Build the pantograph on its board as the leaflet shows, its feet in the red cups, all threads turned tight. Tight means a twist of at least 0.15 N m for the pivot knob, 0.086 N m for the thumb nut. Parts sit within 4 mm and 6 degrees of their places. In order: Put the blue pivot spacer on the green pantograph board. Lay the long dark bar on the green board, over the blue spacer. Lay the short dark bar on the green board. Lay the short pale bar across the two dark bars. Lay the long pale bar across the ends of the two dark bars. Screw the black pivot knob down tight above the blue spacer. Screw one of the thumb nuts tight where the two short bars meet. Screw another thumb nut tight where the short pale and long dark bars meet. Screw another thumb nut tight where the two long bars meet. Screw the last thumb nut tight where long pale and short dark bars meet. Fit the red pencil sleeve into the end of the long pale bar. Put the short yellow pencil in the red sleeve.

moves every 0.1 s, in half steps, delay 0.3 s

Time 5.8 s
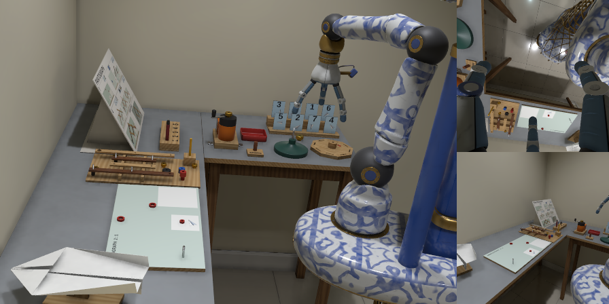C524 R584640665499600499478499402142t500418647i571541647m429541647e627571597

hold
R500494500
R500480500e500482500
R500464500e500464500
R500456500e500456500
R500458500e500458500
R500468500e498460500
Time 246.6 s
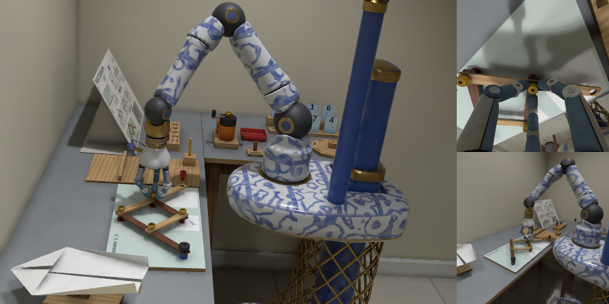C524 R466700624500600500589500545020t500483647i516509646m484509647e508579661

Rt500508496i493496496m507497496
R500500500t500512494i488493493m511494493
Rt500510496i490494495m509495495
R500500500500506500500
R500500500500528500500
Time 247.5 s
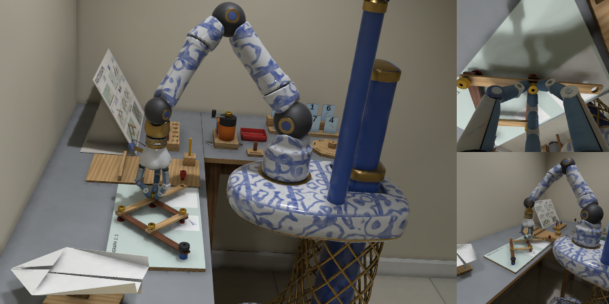C524 R466700624500600500593500537014t500485647i514508646m488507646e508579660

R502502500500612498500t500512494i487492493m512493493
R502500500500612498500i488493493
R502500500500612500500
R502502500500612500500
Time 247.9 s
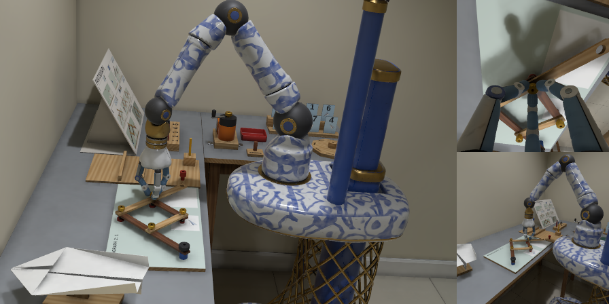C524 R466700624500600500595500467014t500485647i513507646m487506646e510576653

R502500500500612498500
R502500500500612498500
R502502500500610500500
R502502500500610500500i490491494m514493493
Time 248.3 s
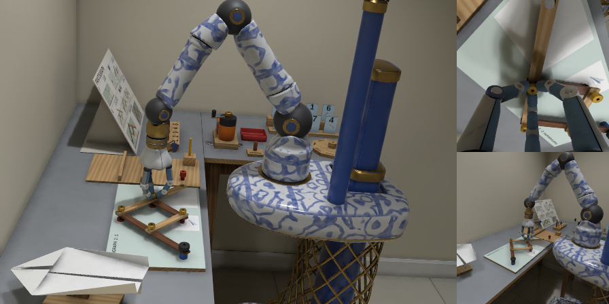C524 R466700624499600500539500408013t500485647i512508646m487506646e511574646

R502500500500612498500
R502500500500612498500
R502502500500612500500
R502502500500612500500
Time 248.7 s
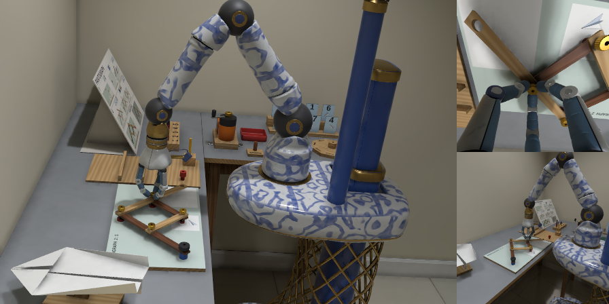C524 R466700624499600500458499409013t500486646i512508646m487507646e512573639

R502500500500612500500
R502500500500612500500
R502502500500612500500
R500502500500610500500
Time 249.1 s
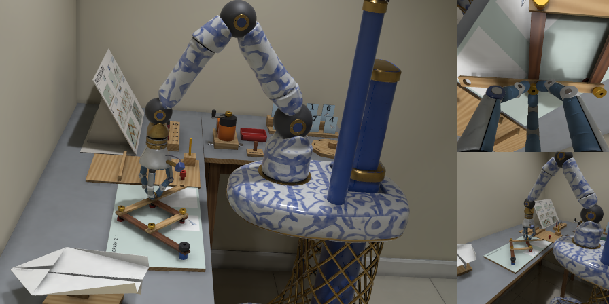C524 R466700624500600500404499471013t500486646i513508646m487508646e514573632

R500500500500610500500i487492493m512491493
R500500500500612500500
R500502502500612500500
R500500502500612500500
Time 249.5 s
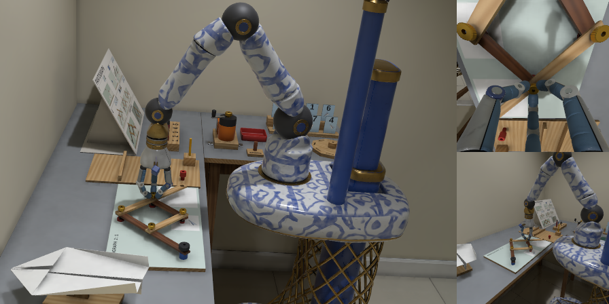C524 R466700624500600500414500551013t500486646i514507646m488508646e515573626

R500500502502612500500
R500500502502612500500
R500500502500610500500
R500500502500612502500
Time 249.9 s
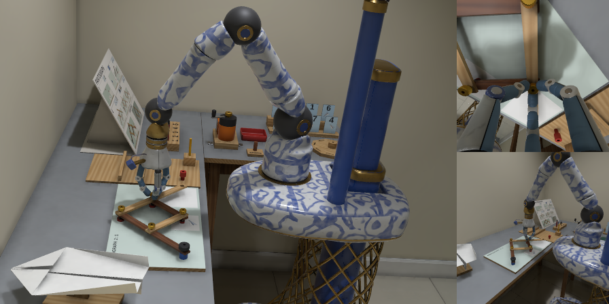C524 R466700624500600499481501598013t500485646i514507646m488507646e516574619

R500500502502612502500
R502500502502610500500
R500500502500612500500e507522454
R500500502500612500500i490492494
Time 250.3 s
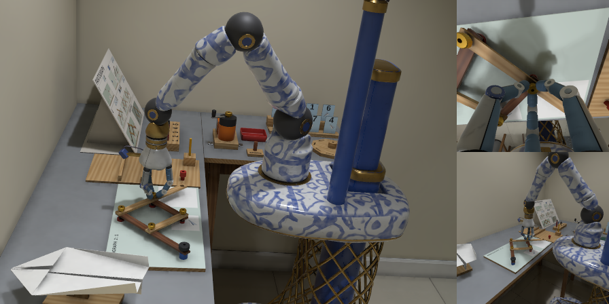C524 R466700624500600499561501579013t500485647i513507646m487506646e517576611

R502500502500602502500
R500500502500564500500
R500500502500524500500
hold
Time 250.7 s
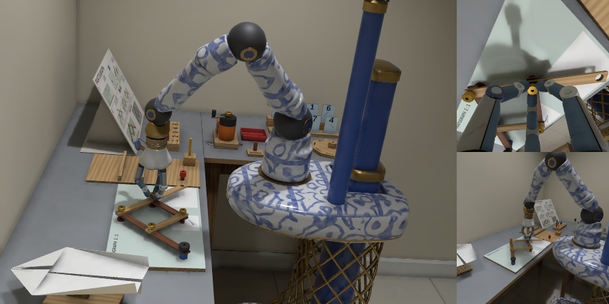C524 R466700624500600500600500508013t500485647i512507646m487506646e519581601

hold
Rt500506497i495496497m507496496
Rt500501500i499500500m501500500
Rt500499500i501500500m499500500
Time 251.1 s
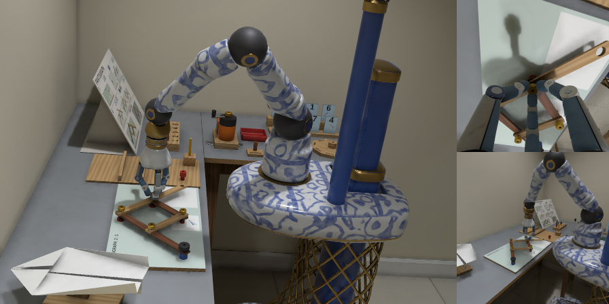C524 R466700624499600499598500479015t500485647i513508646m486507647e519582599

Rt500498500i502500500m499501500
Rt500498499i502500499m499501499
Rt500497500i502501500m498501500
Rt500496500i504502500m496503500
hold
Rm498502500
Ri501501501m500501500
